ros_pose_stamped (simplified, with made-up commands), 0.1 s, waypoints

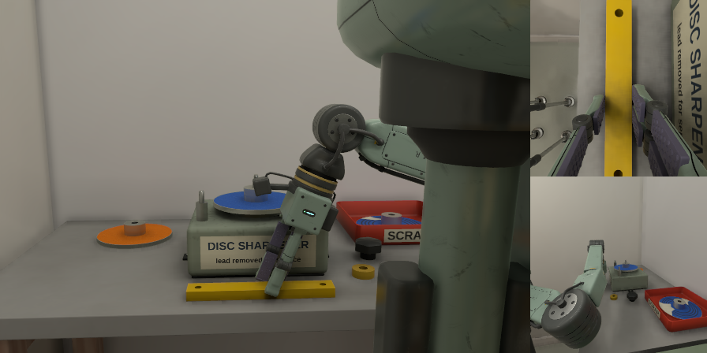R 541 221 27, -2 37 -93, 100 5 0, 31. Camera -129 240 304, 98 -1 -18, -1 -100 0
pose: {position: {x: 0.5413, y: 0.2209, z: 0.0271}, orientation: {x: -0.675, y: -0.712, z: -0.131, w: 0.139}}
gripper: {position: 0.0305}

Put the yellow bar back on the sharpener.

pose: {position: {x: 0.5413, y: 0.2209, z: 0.0671}, orientation: {x: -0.675, y: -0.712, z: -0.131, w: 0.139}}
gripper: {position: 0.0212}
